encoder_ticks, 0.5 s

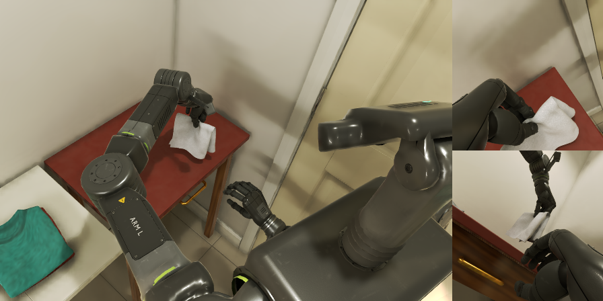R joints -17 11 -15 86 5 37 1, 395 -136 743, 87 26 -42, 40 11 91, 26, tips 15 26 124, 21 67 126, 4 67 125, -13 68 122, -28 70 109. L joints 79 4 -78 57 86 -57 -21, 567 -105 934, 0 0 -100, -36 93 0, 0, tips 15 -38 125, 21 -52 126, 4 -51 126, -13 -47 122, -28 -49 110. Torso joints 309. Base. Camera -42 326 1699, 48 -44 -76, -54 -83 14
1849,2173,1874,3028,2104,2474,2060,26,15,26,124,21,67,126,4,67,125,-13,68,122,-28,70,109,2950,2089,1161,2695,3024,1395,1812,0,15,-38,125,21,-52,126,4,-51,126,-13,-47,122,-28,-49,110,309,0,0,2048

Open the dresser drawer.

2031,2073,1823,2725,2074,2629,2039,27,15,26,124,21,68,126,4,67,125,-13,68,122,-28,70,109,2950,2089,1161,2694,3024,1395,1812,0,17,-60,117,20,-40,122,5,-45,123,-13,-48,122,-28,-49,110,309,0,0,2048
